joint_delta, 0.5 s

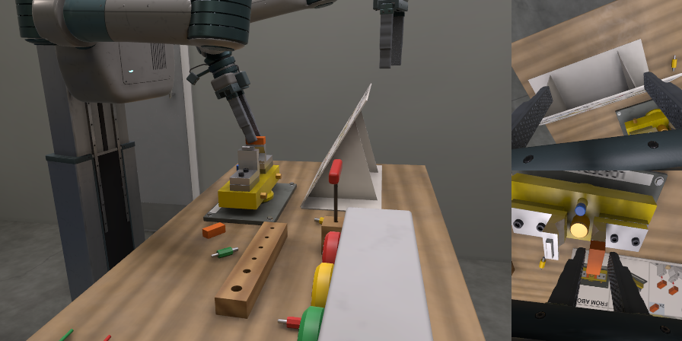R joints 87 4 -99 135 -118 97 119, 402 59 169, 37 8 -93, -21 98 0, 32. L joints 103 31 -91 76 99 -98 46, 706 220 339, 0 0 -100, 0 -100 0, 128. Torso joints 772. Base. Camera 915 -899 387, -45 85 -27, 89 46 -4

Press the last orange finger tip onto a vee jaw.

R528546528525545470436500 L500499500500500500501500 B500500500
